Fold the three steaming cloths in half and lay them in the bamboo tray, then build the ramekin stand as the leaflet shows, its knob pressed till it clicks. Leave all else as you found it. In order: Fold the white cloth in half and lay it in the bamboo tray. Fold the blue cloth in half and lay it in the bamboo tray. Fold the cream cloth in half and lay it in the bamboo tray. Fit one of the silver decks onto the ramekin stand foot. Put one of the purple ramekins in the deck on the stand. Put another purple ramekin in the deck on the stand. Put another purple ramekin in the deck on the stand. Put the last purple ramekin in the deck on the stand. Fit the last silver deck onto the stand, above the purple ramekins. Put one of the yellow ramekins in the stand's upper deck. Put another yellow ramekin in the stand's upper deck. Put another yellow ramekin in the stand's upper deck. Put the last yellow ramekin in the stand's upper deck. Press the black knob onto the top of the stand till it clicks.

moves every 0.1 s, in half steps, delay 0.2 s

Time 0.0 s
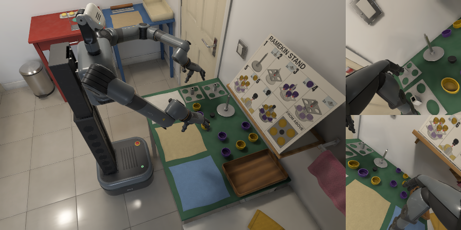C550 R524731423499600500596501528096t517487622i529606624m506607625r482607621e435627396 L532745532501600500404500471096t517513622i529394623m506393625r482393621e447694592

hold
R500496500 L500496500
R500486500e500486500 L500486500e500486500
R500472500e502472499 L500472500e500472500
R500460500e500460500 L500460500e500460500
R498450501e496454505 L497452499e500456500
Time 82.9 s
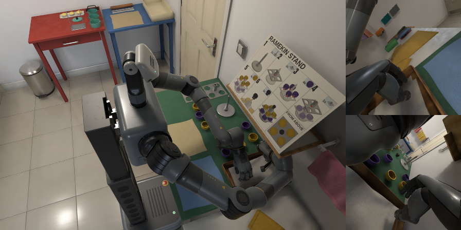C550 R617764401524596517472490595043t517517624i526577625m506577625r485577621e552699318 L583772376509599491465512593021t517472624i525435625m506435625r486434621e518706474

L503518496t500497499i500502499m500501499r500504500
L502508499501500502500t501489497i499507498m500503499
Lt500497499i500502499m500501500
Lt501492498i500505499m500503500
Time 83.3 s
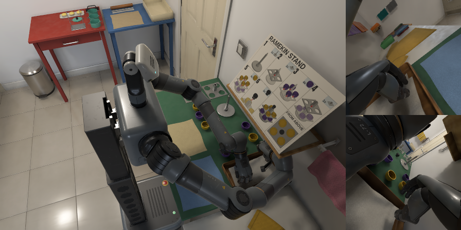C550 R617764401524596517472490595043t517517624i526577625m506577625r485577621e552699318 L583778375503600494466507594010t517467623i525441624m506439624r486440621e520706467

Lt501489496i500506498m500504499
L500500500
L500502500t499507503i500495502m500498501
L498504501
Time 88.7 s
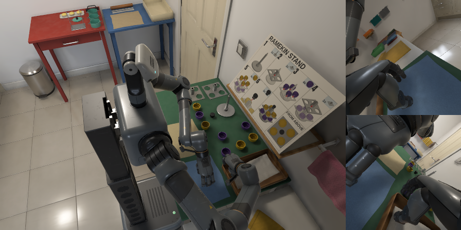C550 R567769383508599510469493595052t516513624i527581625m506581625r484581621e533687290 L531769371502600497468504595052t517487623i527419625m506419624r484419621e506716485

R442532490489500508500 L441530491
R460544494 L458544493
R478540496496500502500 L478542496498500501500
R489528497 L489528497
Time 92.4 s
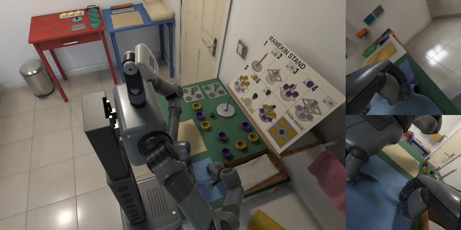C550 R548783380500600500470500595021t518532622i526569624m506570624r486567621e531690290 L513782367501600498469502595017t518466621i525435623m506431623r486435621e498727481

Rt499488502i501506501m500505501r499508500 Lt500512502i501491501m500492501r499490500
Rt499487502i501507501r499507500 Lt500512501i501491501m500492501r499492500
Rt500487501i501507500m500503500 Lt499512501i501492501m500494501
Rt500487501m500503500 Lt499511501i501494501
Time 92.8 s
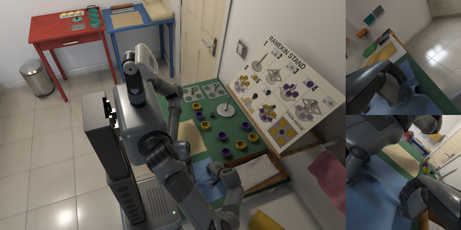C550 R548783380500600500470500595029t517527623i526571624m506573624r485573621e531690290 L513782367501600498469502595029t517474623i526429624m506428624r485428621e498726481

Rt500487500i500504500 Lt499510501i501494501m500496501
Rt500488501
Rt499489501i500500501
Rt500500501i500496500m500497500r500497500 Lt501500500i500500499m500499500r500504500
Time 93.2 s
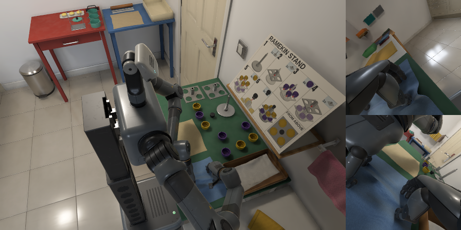C550 R548783380500600500470500595040t517520623i526577624m506576624r485576621e532690290 L513781367501600498469502595041t517481623i526425625m506424625r485425621e498726481

Rt500511499i500494500r500495500 Lt501489498i500506499m500503499r501506500
Rt501523495i499488498m500494499 Lt502478496i499512498m500506499
Rt503532491i499484496m500492498r500496500 Lt503468491i499517497m500510498r500502500
Rt502523493i499486497m500492498r500496500 Lt502477493m500509498r500502500
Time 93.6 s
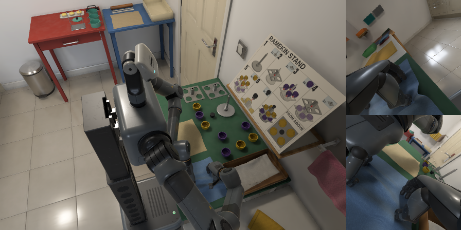C550 R548783379500600499470501595037t517520623i526574625m506573624r485572621e532690290 L513782367501600499469502595037t517479623i526427624m506424624r485429621e498726481

Rt500505499i499493499m500495499r501494500 Lt501492498m500508499r500504500
Rt499493504i500500501m500497501r501494500 Lt499506503i500500501r501506500
Rt499491504i500502501m500499501 Lt499509505i500498502m500502501
Rt499490503i500503501m500501501r500499500 Lt499510504i500496502m500501501r500501500
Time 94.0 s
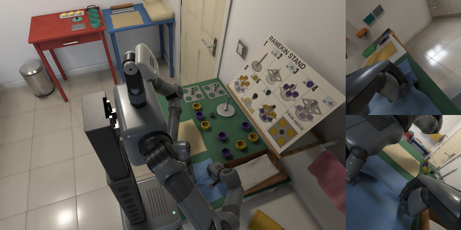C550 R548783379500600500470500595002t518545617i525561622m506565622r486567621e531690290 L513782367501600498469502595001t519454617i525441622m506433623r486433621e498727481

R502502499t499488503i501506502m500503501r500504500 Lt499513504i501493502m500499501r500497500
Rt499487503i501508502m500504501r499506500 Lt499514503i501491502m500497501r499494500
Rt499488502m500504501 Lt499511502i501491502
Rt499489502i501508502m500504501 Lt499510501i501491501m500497501
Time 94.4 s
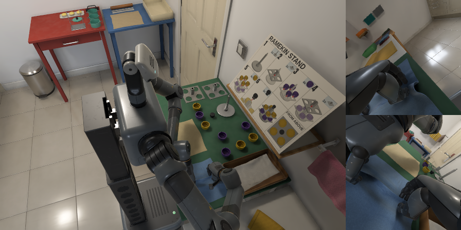C550 R549783379500600500470500595015t517534622i525563623m506566624r486566621e531690290 L513782367501600498469502595015t518467622i525438623m506433624r486434621e498726481

Rt499489502i501507501 Lt499510501i501492501m500497501
Rt500490502 Lt499509501i501492501
Ri501506501 Lt499508501
Rt500491501m500499500 Lt500507501
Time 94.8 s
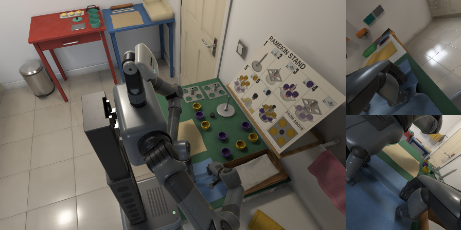C550 R549783379500600500470500595027t517526623i526569624m506570625r485570621e531690290 L513782367501600498469502595026t517474623i525432624m506431624r485430621e498726481

Rm500499500 Lt500507501i500495501m500498501
hold
Rt499492501
Ri500501500
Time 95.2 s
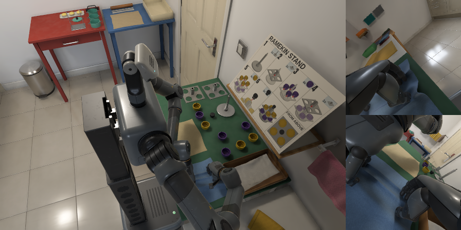C550 R549783380500600500469500595030t517524624i526571625m506570625r485570621e532690290 L513781367501600498469502595031t517477623i526429625m506430625r485430621e498726481

Li500497501
Rt499501500i500496500m500497500r500497500 Lt500498500i500502500m500502500r500503500
Rt500508498i500495499m500498499r501494500 Lt500492499i500504499m500503499r501506500
Rt501520495i499488497m500494498 Lt502480495i499511497m500506498
Rt503529490i499483495m500492497 Lt503469490i499517495m500509497
Rt502521493m500494498r500498500 Lr500502500
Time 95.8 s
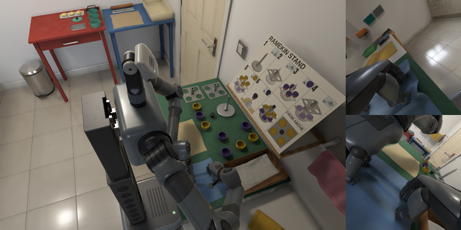C550 R549783380500600500470500595026t517527623i526570625m506567624r486566621e532690290 L513781368501600499469502595029t517477624i525431624m506432624r486434621e498726481

Rt501508497i499493498m500496499r500497500 Lt501487496i499507498m500505499r500503500
Rt500500501i500497500m500499501r500496500 Lt500501502i500501501r500504500
Rt500499501m500499501 Lt500502502i500502500m500502501r500504500
Rt500500501m500499501r500497500 Lm500502501r500504500
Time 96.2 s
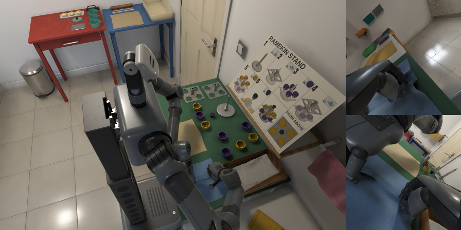C550 R549783379500600500470500595000t518545618i525559622m506560622r486562621e531690290 L513782367500600499469501595000t518453617i524443622m506440622r486438621e498727481

Rt501509497i499492498m500496499r500497500 Lt501496499i500505499m500503500r500504500
Rt501510496m500496499 Li500506499m500503500
Rt502515493i499488496m500494498r500498500 Lt502487494i499510496m500506498r500502500
Rt502515493i499487496r500498500 Lt502485493i499512495m500506498r500502500
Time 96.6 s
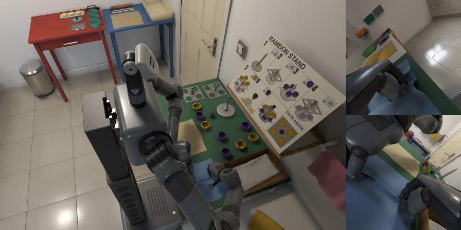C550 R549783379500600500470500595000t518545619i525558623m506558623r486558621e531690290 L513782367501600499469502595000t518454619i524443622m506442623r486443621e498727481

Rt503515493i499487495m500495498r500498500 Li499513495r500502500
Rt503516493i499487495m500495499r500498500 Lt503487494m500504499r500502500
Ri499486494m500494498r500498500 Lt503487494m500504499r500502500
Rt503516492r500498500 Lt503486493i499514495r500502500
Rt503517492m500494498r500498500 Lm500505498
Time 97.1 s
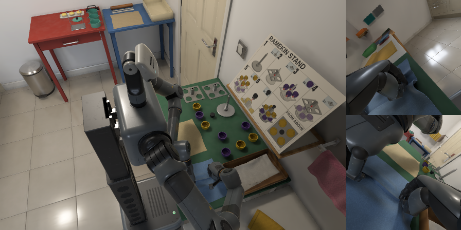C550 R549783379500600500470500595000t518547619i524557623m506556623r487556621e531690290 L513782367501600498469502595000t517451618i524444623m506446622r487445621e498727481

Ri499485495 Lt503485493r500502500
Rm500494498 Li499515494m500505498
Ri499484494m500493497r500499500 Lt500511505i500498501m500498502r500502500
R500500500t503518491r500498500 L499502503t500507505i500502501m500501502r500505500
R502496499i499484493m500493497 L499498503m500502502
R502488499 L500490500t500500502i500504501m500504501
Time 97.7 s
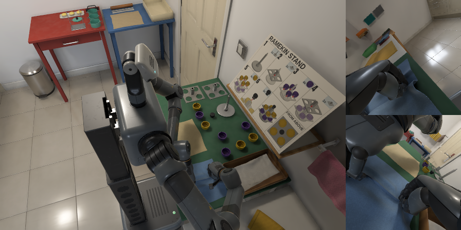C550 R549783379500600500470500595000t518547620i524557624m506555623r487553621e531690290 L513782367501600498469502595000t517455621i524444624m506446624r487449621e498726481

R500478500 L500482500503500501500t500496501i499506500m500505500
R496474502t504519491m500492497 L500474500i499507499m500505499
R499472503 L500472500t501488496i499509497m500505498
R500470500i499489495 L500474500t503475490i499516494m500509496
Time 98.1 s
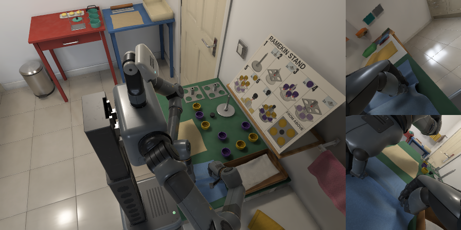C550 R549780379500600500470500595000t516548619i524553623m506556624r487552621e531688289 L513779368500600500469500595000t516458625i524447626m506449626r487453621e499726481

R499472498r500499500 L500476500t505465482i498521490m500512493
R500480500i499488495m500490496 L500482500t505467483
R500488500t505519490i499487494 L500488500t506468484
R501494502i499486494r500499500 Lt502503500i500500499m500499499r500496500
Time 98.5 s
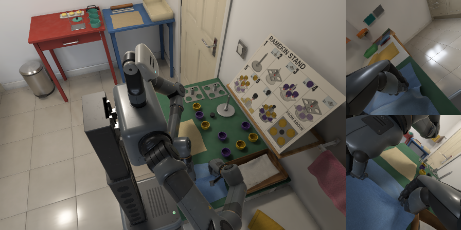C550 R549774379500600500470500595000t516548620i524553623m506556624r487551621e531684288 L513773368500600499469501595000t515455624i524449625m506450626r487453621e500724481

L500498500
hold
Lt501493497i500506498m500502498
Lt503480492i499512495m500506497
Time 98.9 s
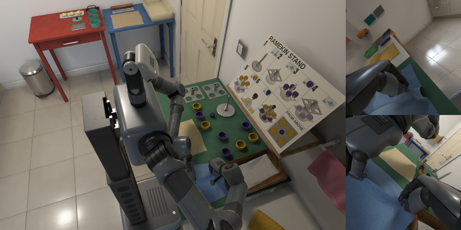C550 R549772379500600500470500595000t516548620i524553624m506556625r487550621e531683288 L513772368500600500469500595000t516458624i524447625m506449625r487450621e501724481

Lt504477490i499515494m500507497
Lt504477490m500507497
Lt503484493i499511495m500505497
Lt503489496i499508497m500503498
Lm500504498
Lt503484493i499511495m500505497
Lt503486495i499510496m500505498
Lt503486494i499510496
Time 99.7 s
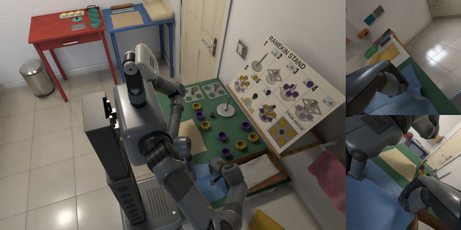C550 R549773379500600500470500595000t516548620i524553624m506556625r487550621e531683288 L513772368500600500469500595000t516455623i524448625m506449625r487449621e501724481

Lt503484493i499511495m500505497
Lt503487495i499510496m500504498
Lt503485494i499511496m500505498
Lt504482492i499513495m500506497
Lt503485494i499511496m500505497
Lt503488496i499509497m500504498
Lt503487495i499509496m500504498
Lt503489496i499508496
Lt502492497i499506497m500503498
Lt503488495i499509496m500504498
Lt503484493i499511495m500505497
Lt504481492i499513495m500506497
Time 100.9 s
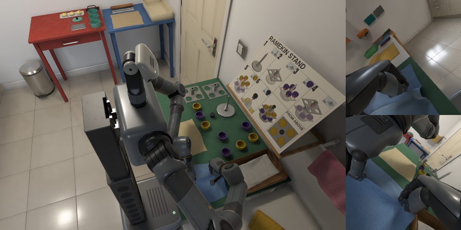C550 R549773379500600500470500595000t516548620i524553624m506556625r487550621e531683288 L513772368500600500469500595000t516454622i524448625m506449624r487449621e501724481

Lt504479490i499514494m500507496
hold
Lt504483492i499513494m500506497
Lt504481492i499514494
Lt504481491m500507497
R499502498 L499502498t503486494i499510496m500504498r500498500
R501504497 L501506497t502496498i500504498m500501499
R502510495t504513494i499490496m500492497r500501500 L501510497t501510501i501491501m500492500r499492500
R502514495t502500500i500498499m500497499r500505500 L502514495t501506501i500499500m500498500r500498500
R502514495t501486503i501507501m500505500r499511500 L502514495t501510501i501494500m500493500r499494500
R500512496t501488504i500504501m500502500r499506500 L502512495t500504500i500499499m500498500r500499500
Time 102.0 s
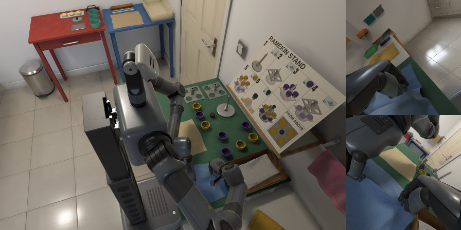C550 R549774379500600500470500595000t516548620i524553624m506556625r487550621e530683288 L513774367500600500469500595000t516456622i524446625m506447624r487446621e501724481

R501508497t501483503i501508501m500508500r499508500 Lt500508500i501493499m500493500r499493500
R499504498t500494501i500503500m500502500r500502500 L499504498t500502500i500498500m500498500r500498500
R499502498t500493500i501507500m500507500r499507500 Lt500507500i501493500m500494500r499493500
R500502500t500499500i500502500m500501500r500502500 L500502500t500503500i500497500m500498500r500498500
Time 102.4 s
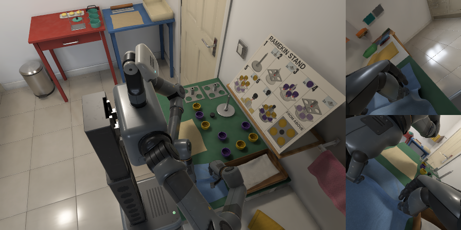C550 R549776378500600500470500595008t517535624i525559625m506559625r486559621e530685288 L513776366500600500469500595008t517465623i525441624m506441624r486441621e500725480

R502502499t500494500i501506500m500506500r499507500 L500502500t500508500i501493500m500492500r499493500
R500502500t500499500i500501500m500501500r500502500 Lt500502500i500498500m500498500r500498500
R500502500t500494500i501507500m500506500r499506500 L501502497t500507500i501494500m500493500r499493500
R500502500t500499500i500502500m500501500r500501500 Lt500502500i500498500m500498500r500498500
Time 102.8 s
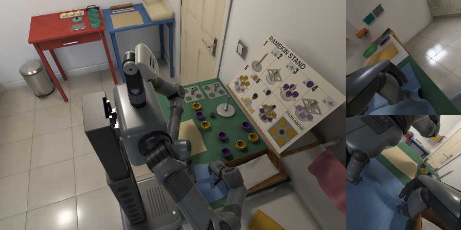C550 R549777377500600500470500595019t517529624i525564625m506564625r486564621e530685288 L513777366500600500469500595019t516471623i525435624m506436624r486435621e500725480

R499502498t500493500i501506500m500506500r499506500 L500502500t500507500i501493500m500493500r499493500
Rt500489500i501510500m500510500r499510500 Lt500511500i501489500m500489500r499490500
R500500500t500484500i501515500m500515500r499512500 Lt500516500i501484500m500485500r499488500
Rt500483500i502517500m500516500r499514500 Lt500518500i502483500m500483500r499486500
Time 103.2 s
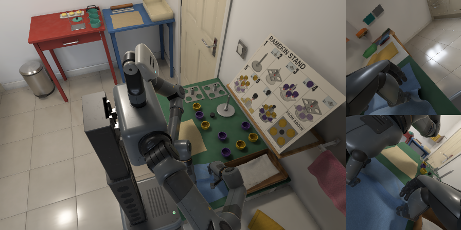C550 R549777377500600500470500595028t517525624i526569625m506569625r485569621e530685288 L514777366500600500469500595030t516476623i526430624m506430625r485430621e500725479

Rt500484500i501515500m500516500r499515500 Lt500515500i501486500m500486500r499485500
Rr499512500
hold
hold
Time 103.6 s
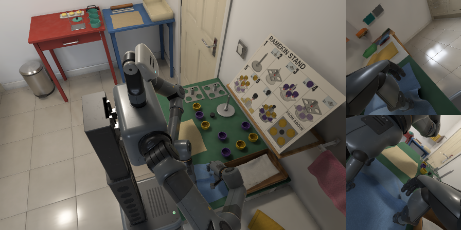C550 R549777377500600500470500595066t517506624i527588625m506588625r484586621e530685288 L514777366500600500469500595069t516496623i527411625m506411625r484413621e500725479

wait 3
R500502500t500501500r500499500 L500502500t501499500i500501500m500501500r500501500
R501506497t500507501i500497501m500498500r500497500 L500504500t501497500i500503500m500503500r500502500
R500510496t500503500i500498500m500497500 L500508500t500494501i500504501m500502500r500503500
R502512495t500507500i500496500r500496500 L500510500t500497500i500503500m500502500r500502500
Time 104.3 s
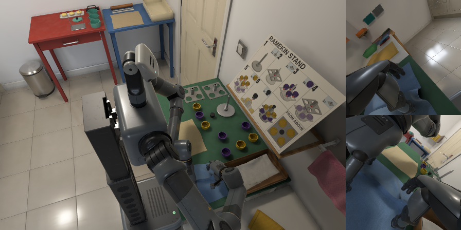C550 R549777377500600500470500595076t517500624i528592625m506593625r483593621e530685288 L514777366500600500469500595076t516500623i528407625m506407625r483407621e500726479

R502514495t500498499i500501499r500499500 L500512500t500496500i500503500r500503500
R501516493t500502500i500497500m500495500r500496500 L500512500t500489500i500506500m500503500r500505500
R501516493i500499500m500499500 L500512500t500497500i500503500m500504500
R502514495t501511500i500494500m500497500r500496500 L500510500t500493500i500504500
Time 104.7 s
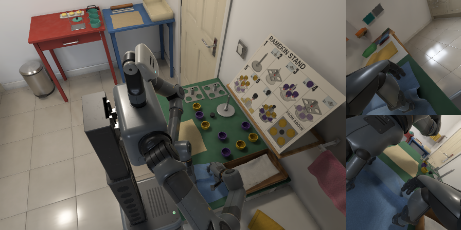C550 R550780376500600500469500595068t517506624i527589625m506591625r484589621e530686288 L514779366500600500469500595068t517495624i527412625m506410625r484410621e499726479

R503510496t500503500i500497500m500497500r500498500 L500508500t500502500i500500499
R501506497t500507500i500495500m500496500r500496500 Lt500502500i500499500m500502500
Rt501516498i499490499m500492499r500495500 L501504502500500500500i500499500m500502500
Rr500495500 Lt500503499
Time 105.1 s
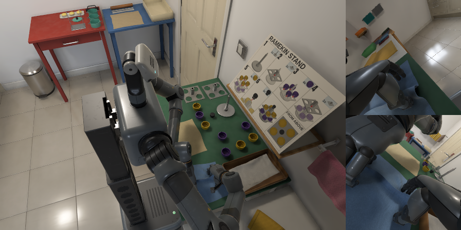C550 R550783375500600500470500595060t517510624i527585625m506587625r484585621e529688288 L514781366500600499469501595057t517488624i527416625m506413624r484414621e499727479

Rt501512499m500493500r500495500 Lt500502500m500502500
Ri500496500m500494500r501492500 L499504503t500502500
Rt500504500i500498500r501492500
R499504503t500503500 Lm500502501
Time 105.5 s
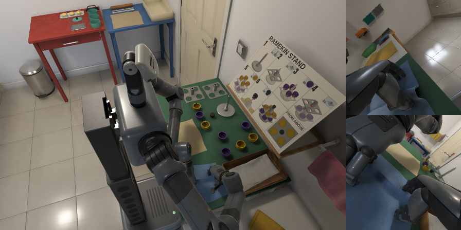C550 R550783374500600499470501595043t517519623i526576624m506580624r484580621e529688288 L514781365500600499469501595060t517491623i527415625m506414624r484414621e499727479

Rt500502500m500498500r500496500 Lt500501500
R500506500
Rt500501500r500498500
hold
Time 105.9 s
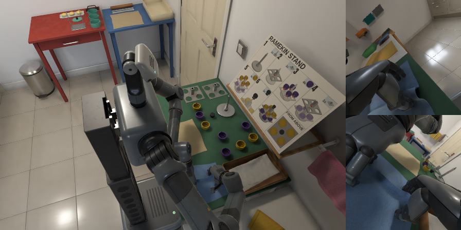C550 R550783374500600499470501595040t517518623i526574624m506575624r485571621e529688288 L514781365501600499469501595061t517492624i527415625m506414625r484414621e498727479

Ri500501501 Lm500503500
Lt500499500i500501500
Rt499500500r500501500 Lm500501500r500505500
Rt500497500i500504500m500503500r499506500 Lt501486499i499508500m500504499r501506500
Rt500494500i501507500m500506500r499511500 Lt501474497i499514499m500508499
Rm500507500r499511500 Lt502468494i499517498m500511499r500504500
R500506500t500493500i501507500 Lt502478496i499514498m500510499r501506500
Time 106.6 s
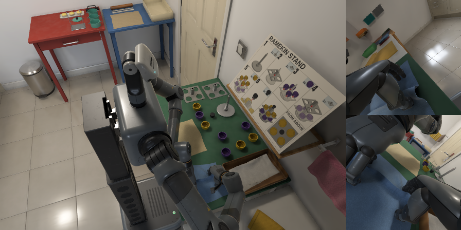C550 R550783375500600499470501595041t517518623i526575624m506576624r485573621e529688288 L514781366501600499469501595054t517487623i527419625m506415624r484419621e498727479

Rt499493500i501506500 Lt500494499m500509500r501510500
Rt499492500i501506500 Lt499505502i500503500r501510500
Rt499492501 Lt499507503m500505501r501509500
Rt499491501m500501501 Lt499507502i500500501
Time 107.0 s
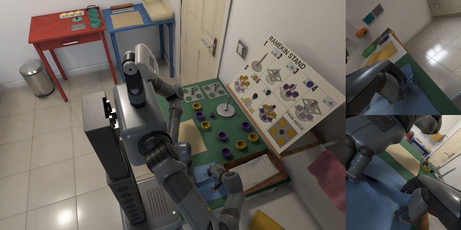C550 R550783375500600500470500595049t517516623i527581624m506581624r484582621e530688288 L514782366500600499469501595016t518462620i525434623m506426624r485427621e498727479

Rt499495501r500499500 Lt500505502i500499501r500504500
Rt500499500i500499500r500495500 Lt500505501i500498501m500502500r500501500
Rt500510499i499493500m500497499 Lt500509501i501494501m500498500r500495500
Rt501520497i499487500m500494499 Lt499513501i501490501m500494500r499490500
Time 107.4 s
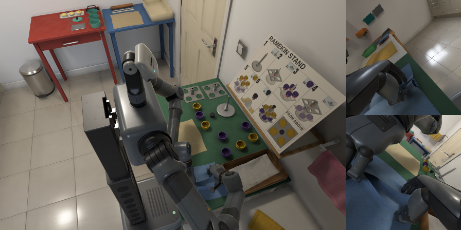C550 R550783375500600499470501595052t517514624i527585624m506581625r484582621e530688288 L514781366501600499469501595023t517470623i525433624m506429624r486434621e498727479

Rt502528494i499484499m500491499r500498500 Lt499513500i501489500m500493500r499490500
Rt502524495i499487498m500493499r500497500 L501504502500500500500t499512500i501489500m500493500r499492500
Rt501508498m500494499r501493500 Lt500510500i501491500m500495500
Rt499497502i500494499m500495500r501491500 L502504499t500508501i501493501m500496501
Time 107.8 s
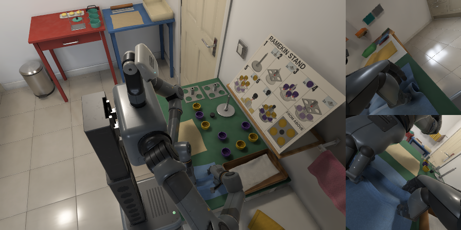C550 R550783375500600500470500595023t518535620i526575625m506575624r485577621e529688288 L514782366500600499469501595039t517481623i526426624m506424624r485424621e498727479

Rt499492503i500499501m500497501 Lm500497501
Rt499492503m500499501 Lt500499501i500501501m500502501r500503500
Rt499492502i500501501m500501501r500501500 Lt500492500i500503500m500501500r500505500
Rt499489502i500504501m500503501r500505500 Lt501480497i499510499m500505499
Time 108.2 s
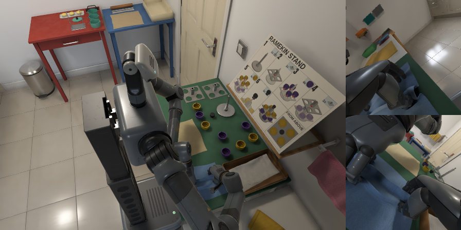C550 R550783375500600500469500595019t518535621i526570624m506570624r486568621e529688288 L514781366501600499469501595049t517486624i527420625m506421625r485421621e498727479

Rt499487501i500505500m500505500r499507500 Lt502469492i499517497m500509498
Rt500487501i501506500m500505500 Lt503470492i499517497m500509498r500503500
Rt500487501m500505500 Lt501487497i499512498m500507499r501506500
Rt500487501i500505500 Lt500502502i500504500m500504500r501507500
